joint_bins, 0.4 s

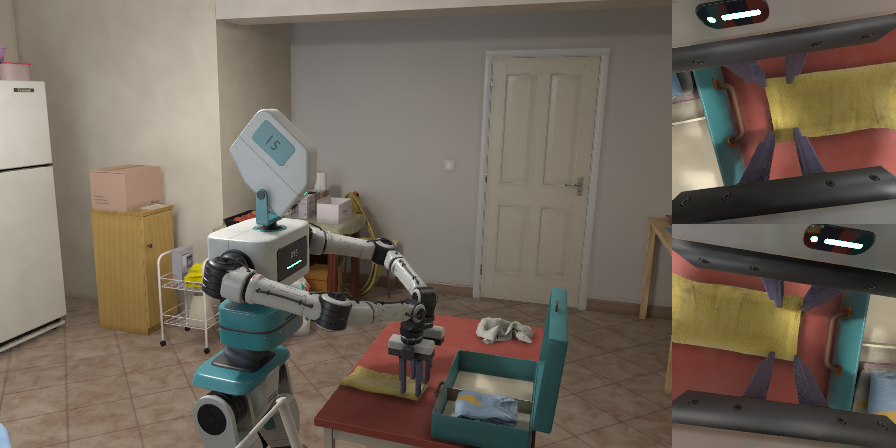R joints 77 -6 -97 57 83 -75 -24, 491 84 37, 0 6 -100, 100 -4 0, 34. L joints 75 38 -94 87 82 -74 -42, 495 187 36, -1 -7 -100, -100 3 0, 34. Torso joints 388. Base. Camera 880 -1538 895, -36 91 -21, 93 36 0

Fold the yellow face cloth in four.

126 128 128 127 127 130 127 68 126 128 128 126 127 130 127 69 128 128 128 128
